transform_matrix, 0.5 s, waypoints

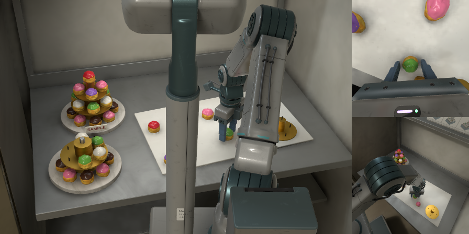R 563 -11 27, 0 0 -100, 82 -58 0, 53. Camera -719 163 1068, 79 0 -61, 0 -100 1
matrix: 0.578 0.816 -0.004 0.563 0.816 -0.578 -0.004 -0.011 -0.006 -0.001 -1.000 0.027; gripper: 0.053

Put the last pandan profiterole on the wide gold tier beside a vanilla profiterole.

matrix: 0.578 0.816 -0.004 0.563 0.816 -0.578 0.004 -0.011 0.001 -0.006 -1.000 0.027; gripper: 0.039
